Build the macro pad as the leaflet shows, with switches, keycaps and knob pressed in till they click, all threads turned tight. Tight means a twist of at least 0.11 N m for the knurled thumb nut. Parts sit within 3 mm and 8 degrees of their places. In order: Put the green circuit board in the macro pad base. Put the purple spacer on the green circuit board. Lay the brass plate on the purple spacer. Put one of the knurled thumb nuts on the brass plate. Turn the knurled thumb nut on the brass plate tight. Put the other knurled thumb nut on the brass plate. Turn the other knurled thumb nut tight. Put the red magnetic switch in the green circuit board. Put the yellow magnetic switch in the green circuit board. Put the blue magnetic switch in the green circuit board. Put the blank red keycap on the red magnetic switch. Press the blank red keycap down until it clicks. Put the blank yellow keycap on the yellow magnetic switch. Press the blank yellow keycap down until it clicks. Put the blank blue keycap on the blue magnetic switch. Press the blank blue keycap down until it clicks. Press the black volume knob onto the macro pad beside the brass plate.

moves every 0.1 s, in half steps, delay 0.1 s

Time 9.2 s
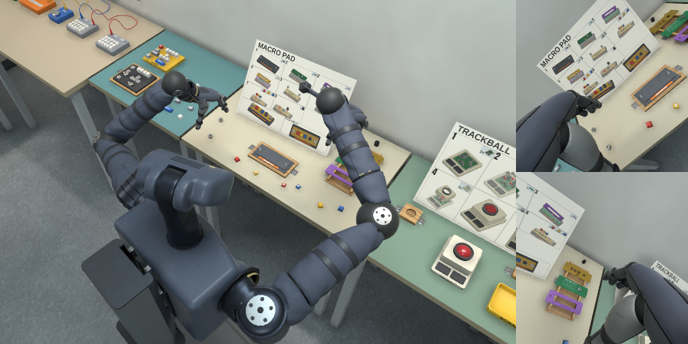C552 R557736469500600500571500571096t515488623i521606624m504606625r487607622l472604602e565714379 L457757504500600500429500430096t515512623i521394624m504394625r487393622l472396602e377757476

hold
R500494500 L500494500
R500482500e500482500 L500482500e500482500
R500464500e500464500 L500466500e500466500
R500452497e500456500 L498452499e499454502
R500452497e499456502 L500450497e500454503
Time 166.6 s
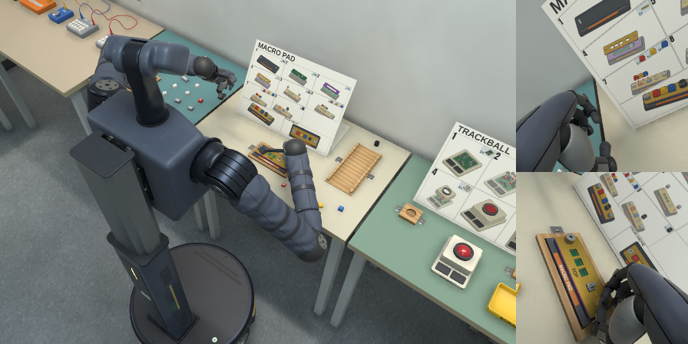C552 R521808497499600500514501599004t517533606i518560607m506543571r490540564l479539558e530777396 L464785565500600500454500411017t517476606i517430608m506457574r490460566l479461559e372731555

R498498499500616497500m500500497r500500497
R498498499500616500500i502488494m500500497r500500497l500501498
R497498500500598500500t502513494i499489494m500500497r500500497l500500498
R498498503498554499500t502512494m500500497l500500498
Rt502511494i499490494m500500497r500501497l500501498
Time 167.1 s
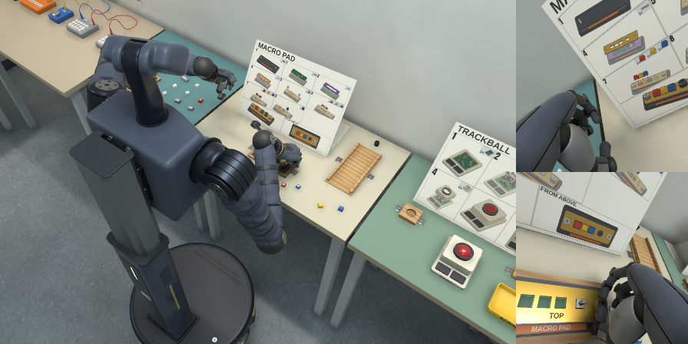C552 R521808496500600501593500538003t517533607i521560608m506543567r490540560l479540554e504792412 L464785565500600500454500411017t517476606i517430608m506457574r490460566l479461559e372731555

Rt503510495i501491495l500501498
Rm500501498
R500498500500496500500t501506497i501495497m500501499
R502498501500484500500t500501500i500499500m500500501r500500501l500500501
R500498503497462500500t499499500i500501500e537492473
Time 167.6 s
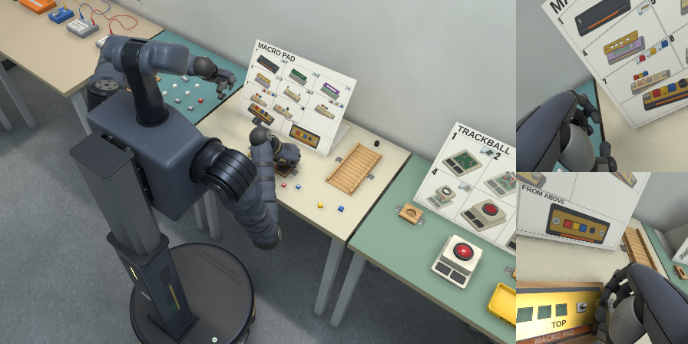C552 R521808496500600501595500532004t518533607i518560608m506544563r490541557l478541551e502793414 L464785565500600500454500411017t517476606i517430608m506457574r490460566l479461559e372731555

R503500502498426499500t499497501i499503500
R503500502500396500500
R503500502500386503500i500502500
R500500503500384503500t500500499l500499500
R498498503502384501500i500501500m500500504r500500502l500500502
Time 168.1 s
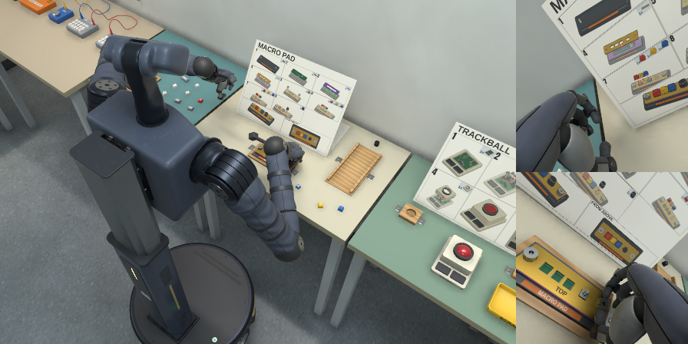C552 R521808497500600499539501592009t517530608i518563608m506544565r490541558l478541553e526781398 L464785565500600500454500411017t517476606i517430608m506457574r490460566l479461559e372732555

R498498503502384501500m500500505
R500498503500388503500t501500500m500500506r499501504l501498503
R500498503500404503500t501500500m500500505r500500504l501498503
R500498503502444501500r500500503l501499503
Rm500500502r500500502l500500503
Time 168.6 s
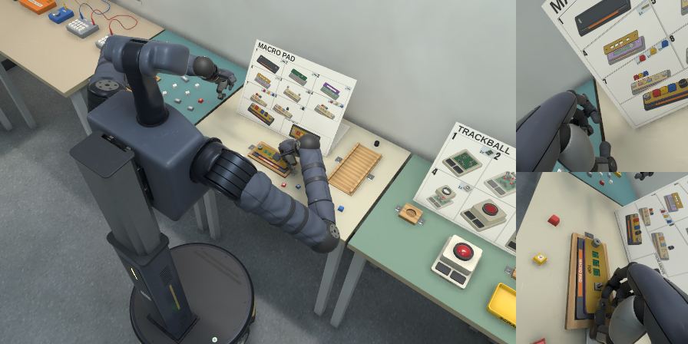C552 R521808498501600500446501584009t517530607i518564608m506543572r490541563l479539556e542767401 L464785565500600500454500411017t517476606i517430608m506457574r490460566l479461559e372732555

R498500499500498503500r500500502
hold
hold
Rr500499501
Rt500502500i500498500m500500501l501500501
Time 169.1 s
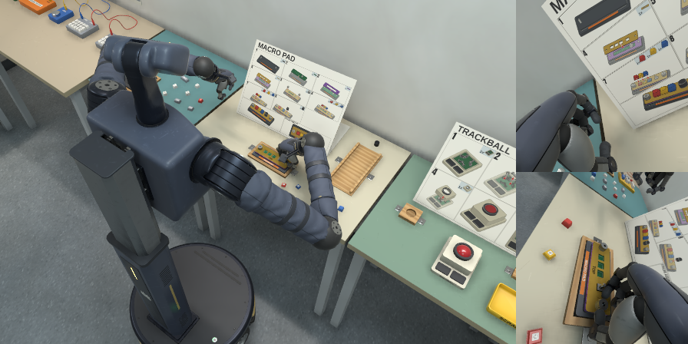C552 R521808498500600500444500583009t518530607i518564608m506543573r490541565l478539559e542767401 L464785565500600500454500411017t517476606i517430608m506457574r490460566l479461559e372732555

R500500500500508500500t500505500i501495500
R502500501500520500500
R500500500500550500500t500502498i500498498e468532479
R501500498498586499500t501508495i501494495m500500498r500501498l500500498e439558472
R500500497498606499500t502514492i502489493m500500497r500500497
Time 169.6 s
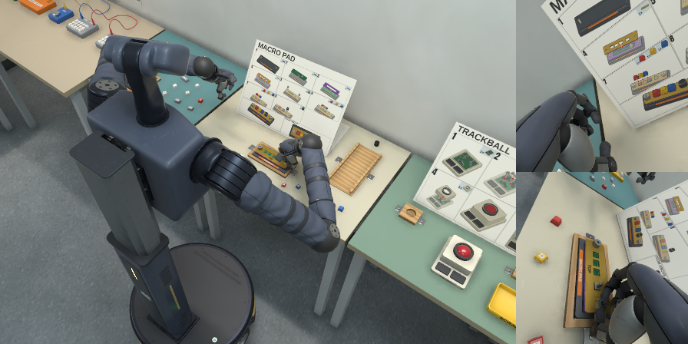C552 R521808498499600500461500592005t517532607i518560608m506543574r490540566l479539560e539770398 L464785565500600500454500411017t517476606i517430608m506457574r490460566l479461559e372732555

R500498497500614497500t502515493i502488494m500500497l501500497e412570502
R498498499501616498500t502516493i502487494m500500497r500500497
R498498499501616498500m500500497r500500497l501501497
R498500499500616497500t503515492m500500497r500500497
R498500499498616499500t503514493i503488494m500500497r500500497l500500498e405540589
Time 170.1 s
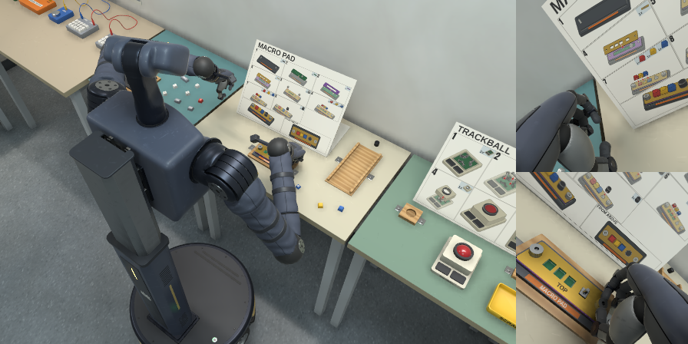C552 R521808497499600500560500580003t517533607i518560607m506543570r490540562l479539556e515788402 L464785565500600500454500411017t517476606i517430608m506457574r490460566l479461559e372732555

R497500500498586499500t502512493i502490494m500500497r500500497l500500498e445518571
R499500502498540499500t502512494i502490495m500500497l500500498
Rt502511494i500491495m500500497r499501498l500501498
Rt503510495m500501498
Ri501492496
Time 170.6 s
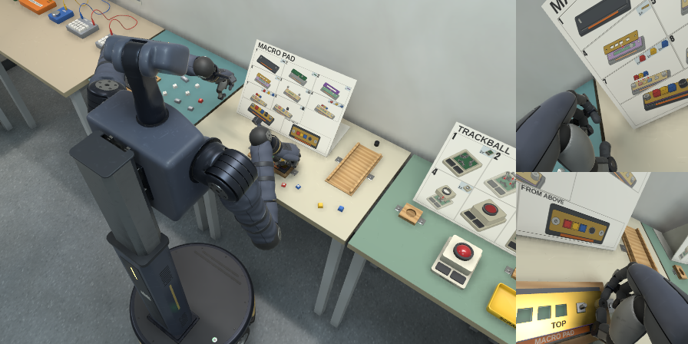C552 R521808496500600500595500531003t517533607i518560608m507543565r490540558l479540552e502793415 L464785565500600500454500411017t517476606i517430608m506457574r490460566l479461559e372732555

R500500503500492500500t501505498i501496498
R500500503500480500500t499500500i500500501m500499501r501499501l500499501
R500500503500450500500t500498500i500502500
R503500502499414502500t500497501i500503500e576472434
R503500502499392502500
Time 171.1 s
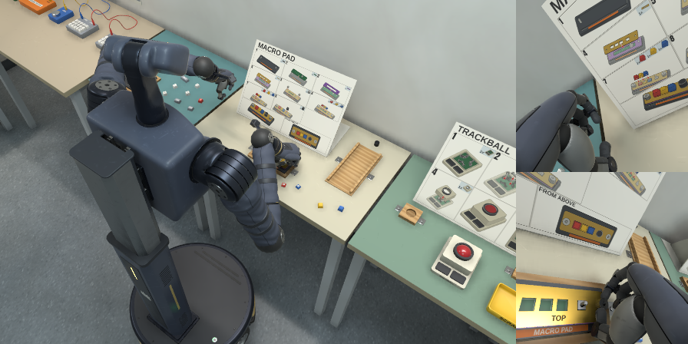C552 R521808497500600500588500548005t516532607i518561608m507543564r491540558l478540553e506792410 L464785565500600500454500411017t517476606i517430608m506457574r490460566l479461559e372732555

R502500501500384500500t500498500
R500498503502384501500t500499499
R498498503500384503500t500500499m500500503r500500502l501500502
R499498502500386503500i499501500m500500506l500500502
R502498501500388503500t501501500m500500506r499501505l500501504
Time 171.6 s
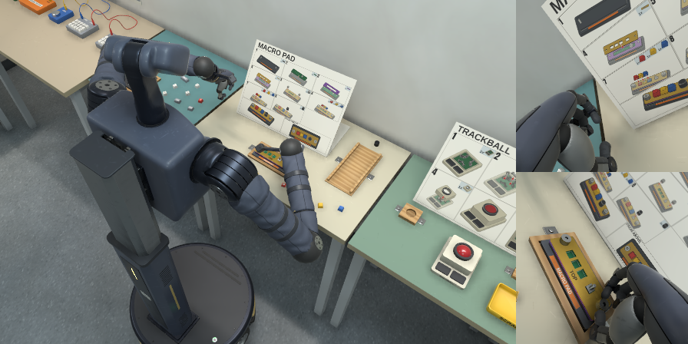C552 R521808497501600499501501600009t517529607i518563608m507543565r491540559l479540553e533776397 L464785565500600500454500411017t517476606i517430608m506457574r490460566l479461559e372732555

R500498503503414502500i500501500m500501506r499500504l500500503
R500498503503460502500l500500503
Rr500500502
R498498499500498500500r500500502l500500501
Rl500500501
